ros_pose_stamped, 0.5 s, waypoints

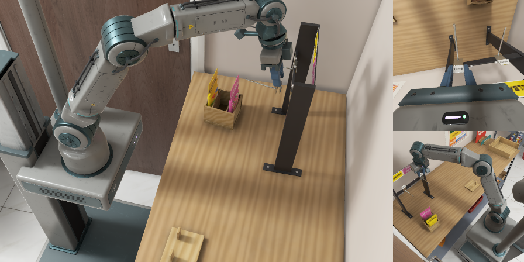R 606 186 363, 25 -2 -97, 8 100 0, 25. Base. Camera 612 -734 1256, -15 60 -78, 97 25 0
pose: {position: {x: 0.6065, y: 0.1858, z: 0.3635}, orientation: {x: 0.041, y: 0.991, z: -0.005, w: 0.124}}
gripper: {position: 0.0250}
base: {forward: 0.0000, left: 0.0000, turn_left: 0.000}

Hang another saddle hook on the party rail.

pose: {position: {x: 0.6306, y: 0.2044, z: 0.3655}, orientation: {x: -0.019, y: 0.992, z: 0.002, w: 0.125}}
gripper: {position: 0.0000}
base: {forward: -0.0001, left: 0.0000, turn_left: 0.001}
